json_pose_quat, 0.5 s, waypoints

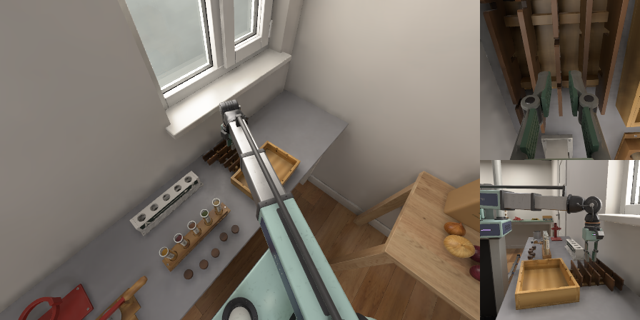R 403 655 93, -1 0 -100, 0 -100 0, 20. Base. Head 44 57. Camera 6 219 856, 40 38 -84, 69 -73 0
{"arm": {"position": [0.403, 0.655, 0.093], "rotation": [0.002, 1.000, 0.000, -0.003], "gripper": 0.020}, "base": [0.000, 0.000, 0.000], "head": [0.760, 0.993]}

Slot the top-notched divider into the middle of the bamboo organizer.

{"arm": {"position": [0.407, 0.657, 0.079], "rotation": [0.001, 1.000, 0.000, -0.001]}}
